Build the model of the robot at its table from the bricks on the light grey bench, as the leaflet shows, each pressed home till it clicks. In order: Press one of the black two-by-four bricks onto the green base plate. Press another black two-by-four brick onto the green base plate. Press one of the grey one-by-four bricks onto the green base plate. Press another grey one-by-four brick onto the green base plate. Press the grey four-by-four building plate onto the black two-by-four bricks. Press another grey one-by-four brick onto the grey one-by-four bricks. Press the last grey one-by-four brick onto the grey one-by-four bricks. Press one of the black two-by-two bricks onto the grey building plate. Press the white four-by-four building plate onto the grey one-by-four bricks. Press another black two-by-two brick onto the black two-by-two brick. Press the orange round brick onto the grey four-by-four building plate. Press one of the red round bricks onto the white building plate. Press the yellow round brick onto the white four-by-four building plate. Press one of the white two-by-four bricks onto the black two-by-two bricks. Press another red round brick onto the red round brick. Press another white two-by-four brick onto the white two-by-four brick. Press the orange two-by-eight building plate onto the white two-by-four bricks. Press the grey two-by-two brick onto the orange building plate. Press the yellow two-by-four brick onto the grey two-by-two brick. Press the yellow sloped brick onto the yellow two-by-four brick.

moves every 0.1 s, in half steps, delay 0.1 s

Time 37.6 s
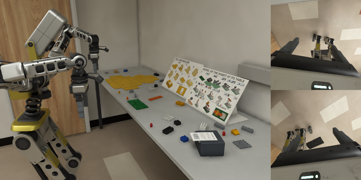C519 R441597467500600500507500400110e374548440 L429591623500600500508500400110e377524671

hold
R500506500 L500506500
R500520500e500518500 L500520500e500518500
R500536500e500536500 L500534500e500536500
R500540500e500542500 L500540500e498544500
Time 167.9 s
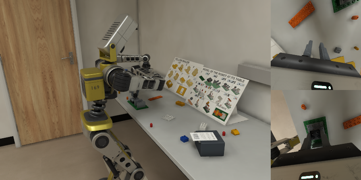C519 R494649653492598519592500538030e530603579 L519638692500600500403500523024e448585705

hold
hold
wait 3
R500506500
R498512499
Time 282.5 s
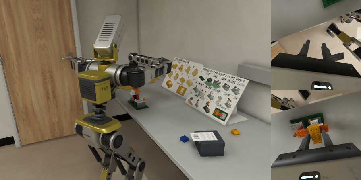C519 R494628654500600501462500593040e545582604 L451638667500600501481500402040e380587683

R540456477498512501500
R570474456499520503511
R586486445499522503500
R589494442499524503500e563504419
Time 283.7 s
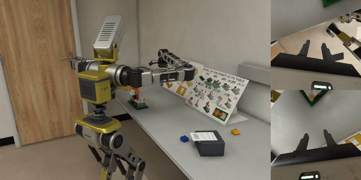C519 R545619623494600501508500600051e572582560 L451638667500600500481500402040e380587683

R587500438501524502500
R584502435501524502500
R582500432501524502500
R580500428499524503500
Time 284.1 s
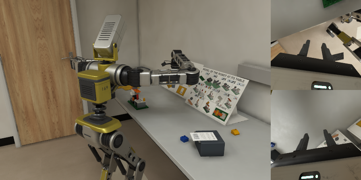C519 R564619610492600503526499597051e573583541 L451639667500600500481500402040e380587683

R576500426499524503500
R573500425501524502500
R570500422501522502500
R568502419501522502500
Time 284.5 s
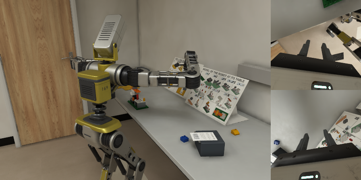C519 R580619594491599505543500590051e570583525 L451638667500600500481500402040e380587683

R564502416501524502500
R562500415501524502500
R560500412501524502500
R557500411501524502500
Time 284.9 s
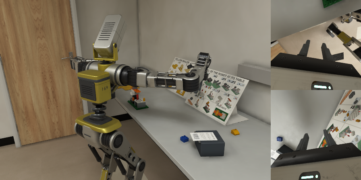C519 R595619576490599508558500581051e566583513 L451638667500600500481500402040e380587683

R556500409501524502500
R556500409501524502500
R557502411503524501500
R557504411503524501500
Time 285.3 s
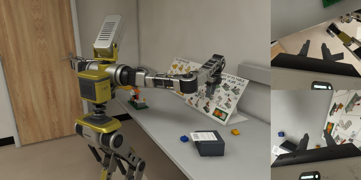C519 R608619557489599511572500569051e561582505 L451638667500600500481500402040e380587683

R555508412501524502500
R555516412501524502500
R554528415503524501500
R551542421503524501500
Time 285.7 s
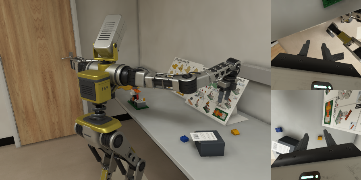C519 R620622538490598515583500555051e560582503 L451638667500600500481500402040e380587683

R545560431503524501500
R538576444500524500500
R528586463500522500500
R517586480502520499500
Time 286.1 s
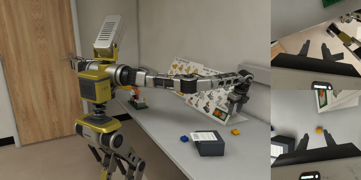C519 R630636524492598518592500539051e562584507 L451638667500600501481500402040e380587683

R509570491502514499500
R503550496
R500528500500502500500
hold
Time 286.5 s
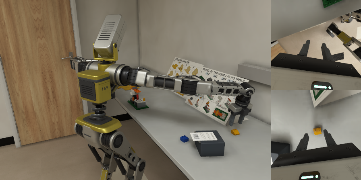C519 R631650522493598520595500532051e563587509 L451638667500600501481500402040e380587683

hold
hold
hold
R505510502486502496500
R508524502473504492500
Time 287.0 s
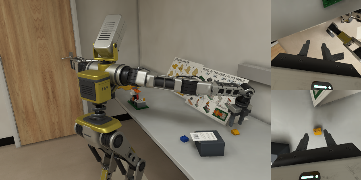C519 R631650522494598519595500531051e563587509 L451638667500600501481500402040e380587683

R505534502471502493500
R504540498478502493500
R502542499488502495500
R500536500
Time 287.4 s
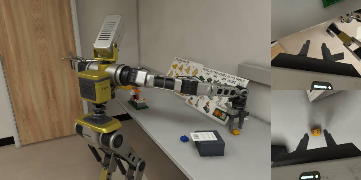C519 R632658522500600501596500529051e563588509 L451638667500600501481500402040e380587683

R500520500
hold
hold
R500500500500500500460
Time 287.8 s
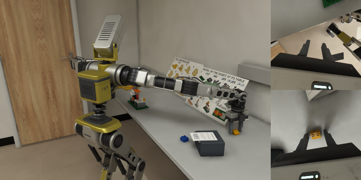C519 R632662522501600500596499529051e563589509 L451638667500600501481500402040e380587683

R500500500500500500460
R500500500500500500460
R499500498500500500490
R499500498500500500490
R500500500500500500490
hold
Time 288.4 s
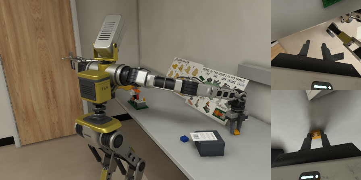C519 R632662522501600500596499529030e563589509 L451638667500600501481500402040e380587683

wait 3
R493476508 L500474500500506500500
R481456519 L500446500500512500500
R458452540500498500500 L500430500500514500500
R440462561 L500434500498512501500
